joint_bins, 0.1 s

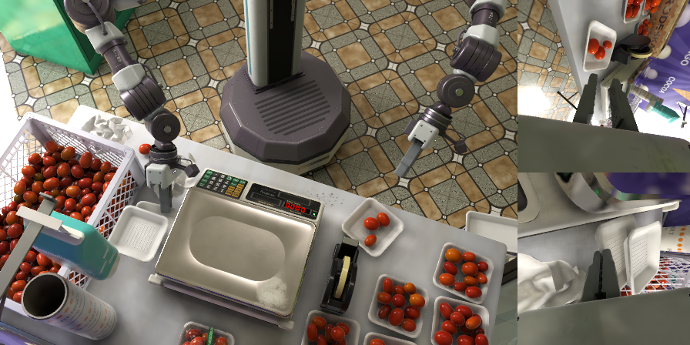R joints 75 87 -100 102 -27 -33 -144, 510 -590 33, 63 -32 -71, 56 -45 70, 1. L joints 79 21 -82 74 -40 1 -18, 684 -57 115, 37 -69 -62, 23 -58 78, 22. Torso joints 607. Camera 994 -534 1156, -40 16 -90, 41 91 -2

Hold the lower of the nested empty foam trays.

128 128 128 128 128 128 128 0 128 128 128 128 128 128 128 54 128
